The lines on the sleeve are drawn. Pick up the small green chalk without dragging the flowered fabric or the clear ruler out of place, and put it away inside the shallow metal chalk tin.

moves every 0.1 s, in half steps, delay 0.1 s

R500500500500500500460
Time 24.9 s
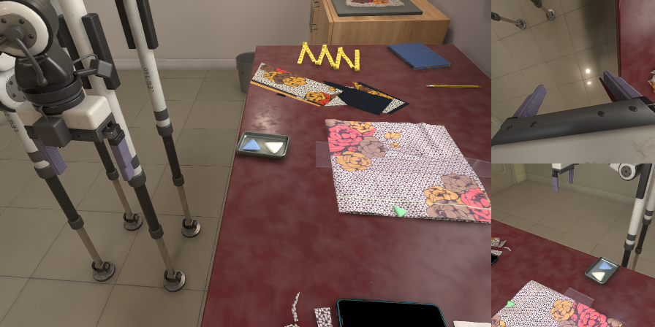C541 R435588348500600501599500484110e350547328

R506500501500494500460
R513502501499486497460
R530506502495470496500
R546508505492452492500
R567512507491436492460
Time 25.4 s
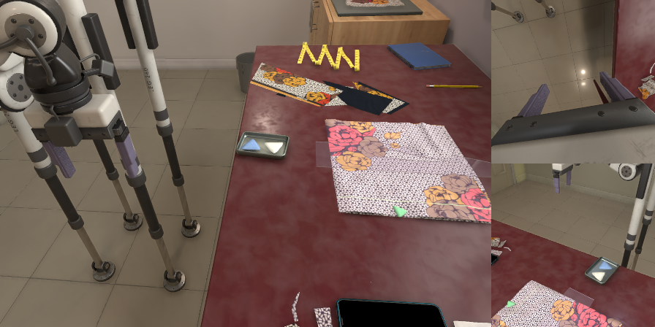C541 R441589348503600499600497504083e355549327

R581514509489428491460
R590516509486426492473e572516495
R592516510484426493500
R592516510481424494500
R592516510481424494500
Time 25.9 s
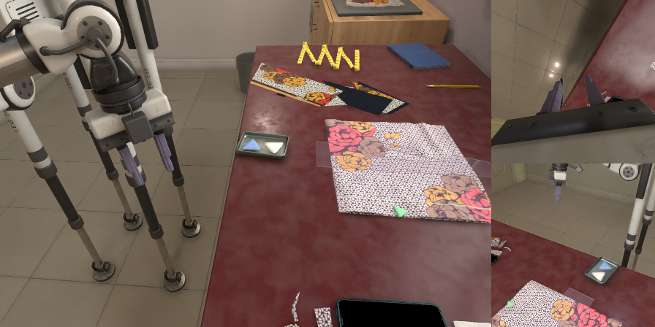C541 R463593350513599491576495565041e373554325

R593518508478426495500e570512509
R592516510476426496500e566504514
R592516510475426498500e567506516
R592516510474426499500e566508518
R592518510472428499500e563504521
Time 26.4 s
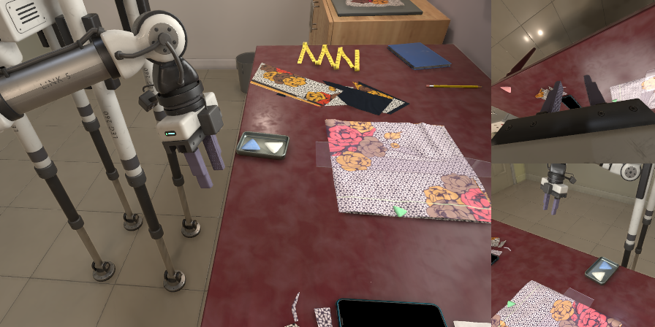C541 R487598353524596484520511597041e391557329

R590518509470428500500e559500524
R591516507469430502500
R593516508466430503500
R592518510463430504500
R590518509463432504500e557500534
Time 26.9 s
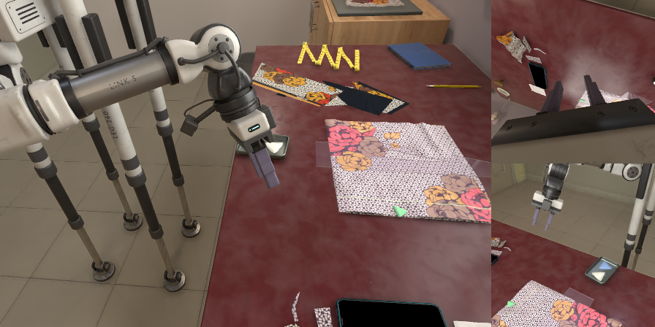C541 R511603355535591476459538583041e407558336

R590518509463432505500
R591518507460434506500
R592520510459434508500
R590522509457436507500e555508544
R590522509455436508500e553508548
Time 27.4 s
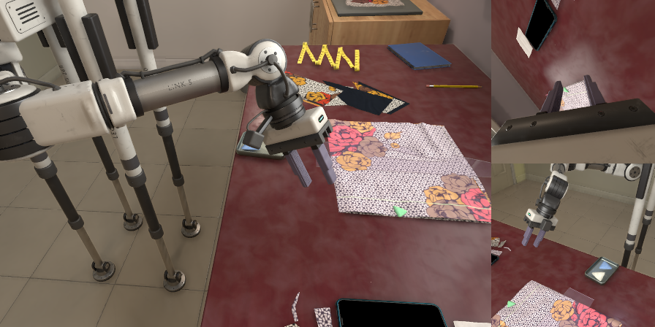C541 R534609357545584469421553530041e423560347

R591520507454438510500e553508554
R591522507453440512500
R588522508451440511500
R586526507450442513500
R585528507449444512500
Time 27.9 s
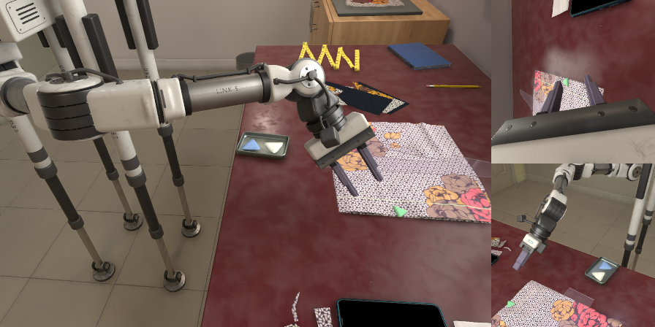C541 R557615359555575463417542463041e437565362

R580526507449446512500
R569524506450450513500
R557520505455456513500
R545518502462466512500
R530514500473476508500
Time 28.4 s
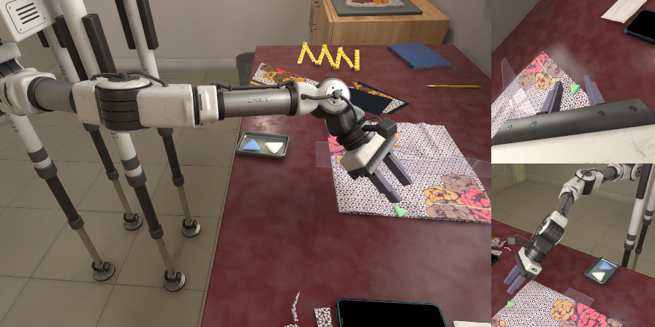C541 R574622361562567459439508421041e447574380

R520508500483484504500
R510504498490492502500
R504502500
hold
hold
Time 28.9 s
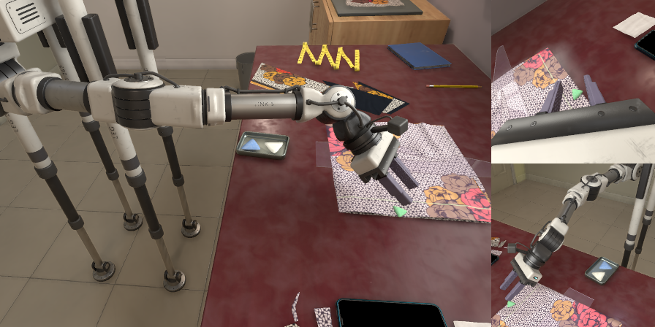C541 R576623361564564458445500416041e449576384

hold
R501500498500500500495
R501506498
R502514501
R502524501500498500500
R502532501
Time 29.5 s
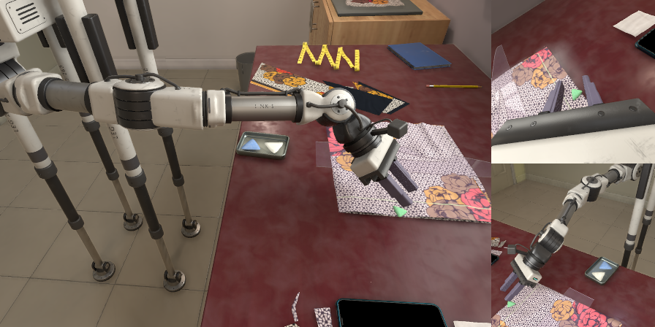C541 R577625361564564458446500416036e449578385

R501536498
R502536501
R502530501
R499526502500498500500
R498520499
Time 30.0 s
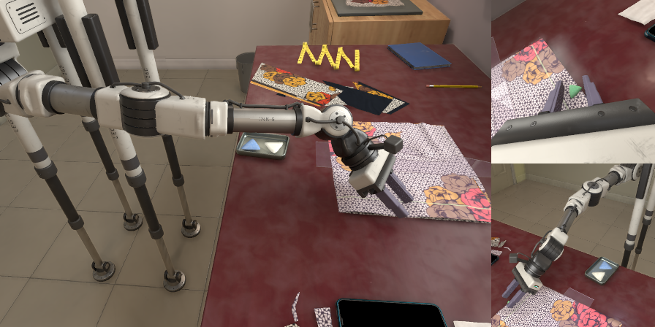C541 R577634361565564459446500416036e450583386

R499516497
R502512501
hold
R499504502
R500504500
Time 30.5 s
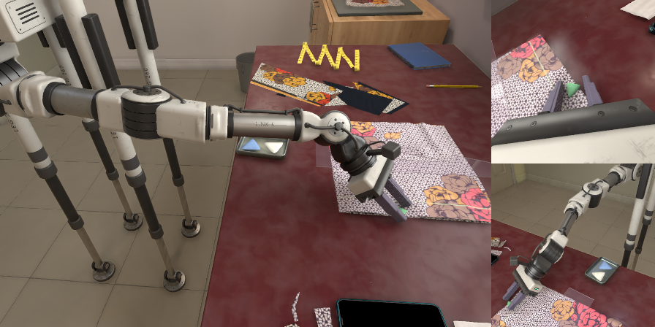C541 R577636361565564459447500415036e450584387

hold
hold
R500502500500500500486
R500500500
R500498500
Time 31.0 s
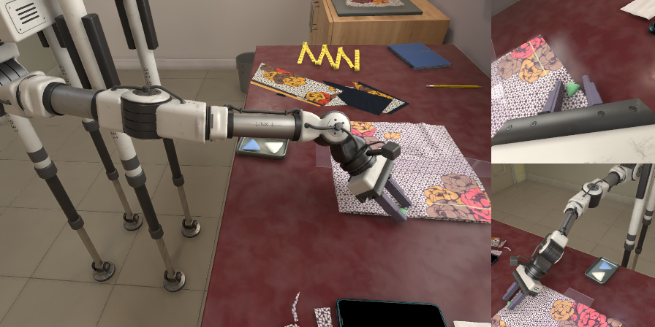C541 R577636361565564459447500415036e449584387

hold
hold
hold
hold
hold
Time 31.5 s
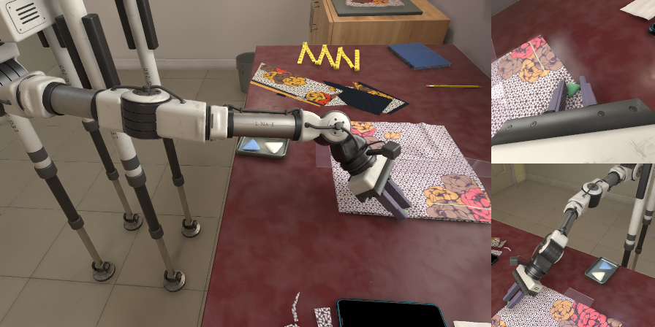C541 R577636361565564459447500415025e450584387

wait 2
R500494500
R500488500e499486497
R497476501
R497466501
R495462502
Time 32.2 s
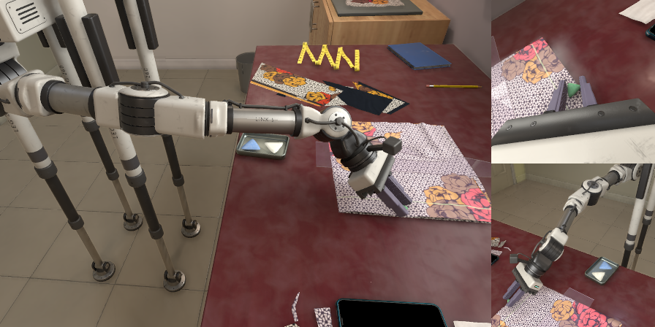C541 R577631361565564459447500415025e449580385

R493468506
R494480504
R497492503
hold
hold
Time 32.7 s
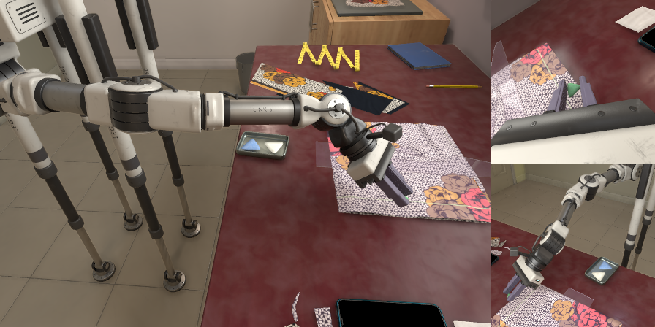C541 R575627362565564459447500415025e448577381

R494496504500506500500
R487492510500512500500
R471484522500520500500
R454482530500530500500
R438482542500536500500e493458495
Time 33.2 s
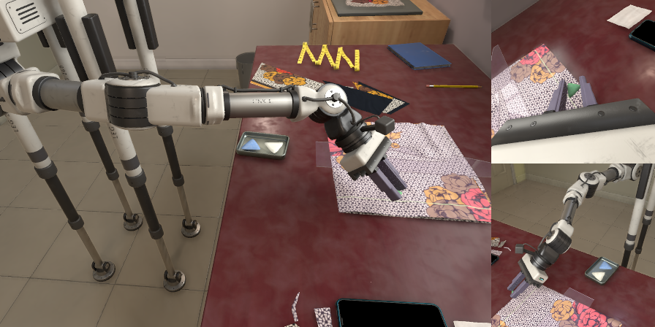C541 R570624366559564451436500423025e447572380

R426484555500538500500e494456499
R420488559500538500500e498462505
R419492560502538501500
R418496562502538501500
R415498563502538501500
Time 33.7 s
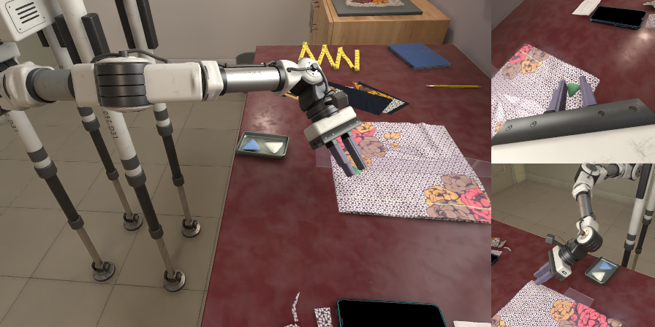C541 R550621380540564435414501448025e447564381

R415502563499538502500e509490530
R415502563499540502500e509492534
R415504565502540501500e510498533
R415506565502538501500e509500530
R416508566501538503500e508490541
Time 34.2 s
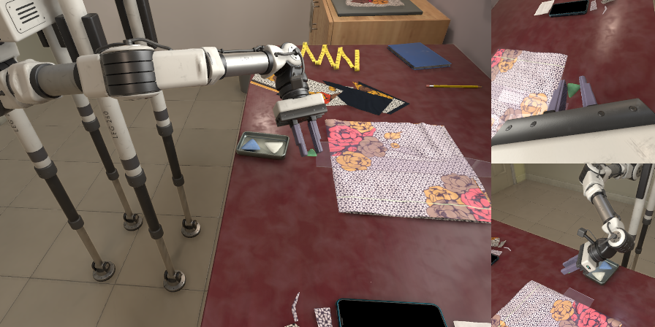C541 R528621396516564425402501479025e449562388

R417510564501538503500e508474552
R422514564502538501500e505472553
R427514557500538500500e506486546
R440514548502536501500e507500538
R453514536502532501500e505502533
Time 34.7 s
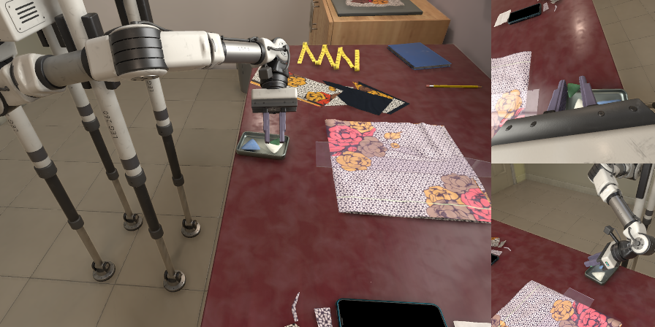C541 R510624411491564424401501512025e450558399

R467512525502522501500e503500523
R479508517500514500500
hold
hold
hold
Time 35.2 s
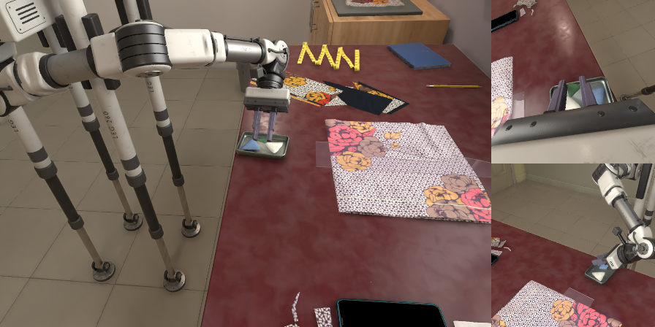C541 R505626414482564425403501523025e451558402

R498506499
R495510498
R493518495
R493524495
R495528498
R498526499
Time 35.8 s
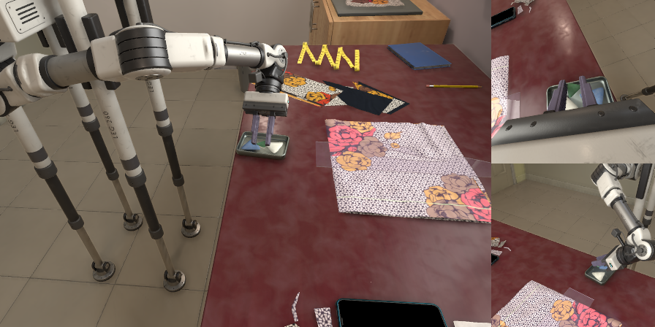C541 R503630413483564425403501523025e451561401

R500522500
R501518498
R500516500
R500512500
R500508500e500498504
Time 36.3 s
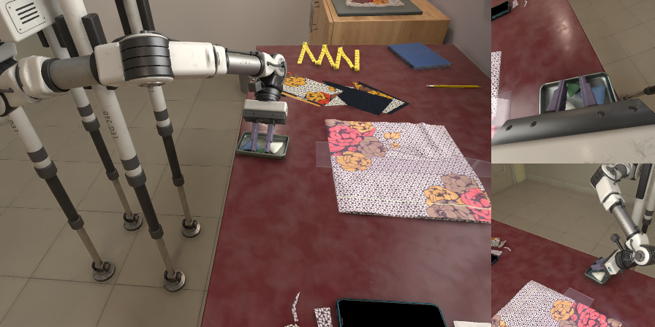C541 R503634413482564425403501523025e451563401

R500510500
hold
R500510500502500501500
hold
hold
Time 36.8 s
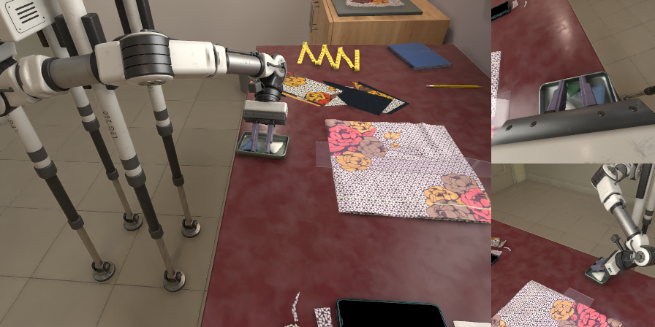C541 R503634413482564425403500524025e451563402

R500506500502500501504
R500504500
R500502500
R500498500
R500492500
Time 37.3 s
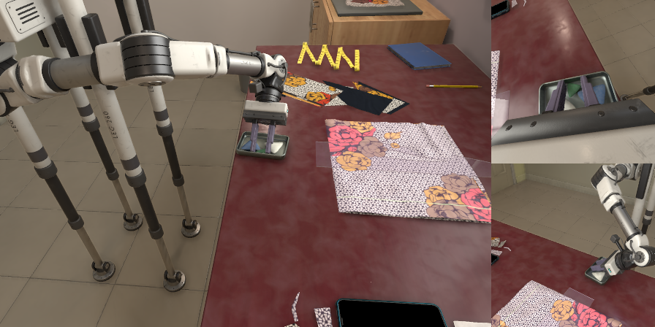C541 R503635413482564426403500524029e451563401

R500484500
R500470500
R500456500500500500540
R500442500500500500540e491464496
R497436501500500500540e490460498
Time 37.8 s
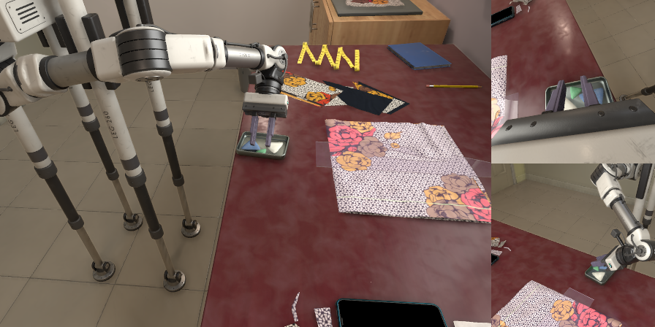C541 R503626413482564426403500523029e450558400

R497434501500500500540e490460498
R500440500500500500530e489464500
R500448500e489466504
R500458500e490470507
R500472500e493478506
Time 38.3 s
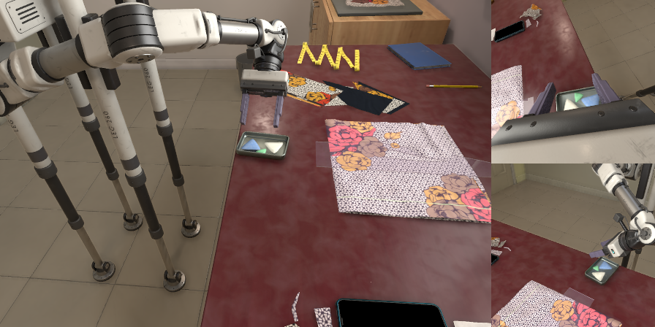C541 R503611413482564426403500523070e448549401

R500484500
R500492500
hold
hold
hold
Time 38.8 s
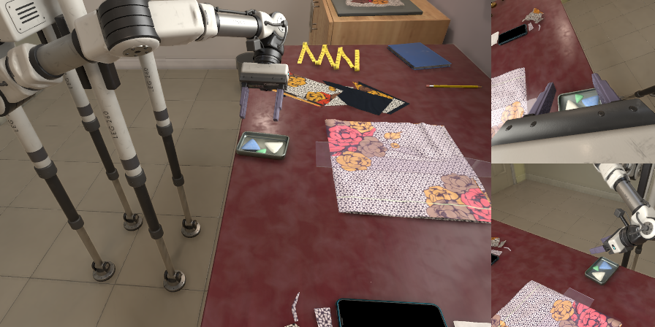C541 R503609413482564426403500523070e447547401

hold
hold
hold
hold
hold
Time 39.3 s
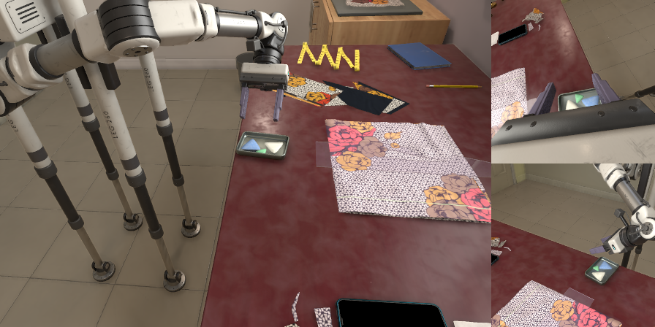C541 R503609413482564426403500523070e447547401

hold
hold
hold
hold
hold
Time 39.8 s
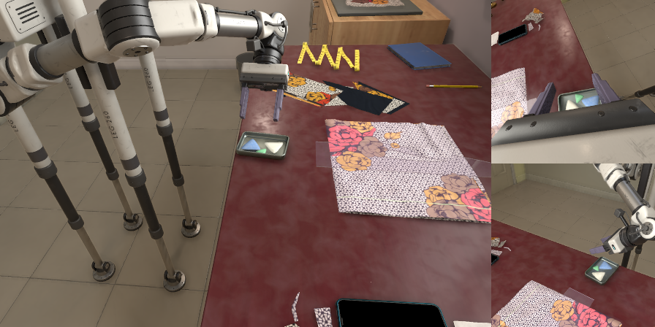C541 R503609413482564426403500523070e447547401

done
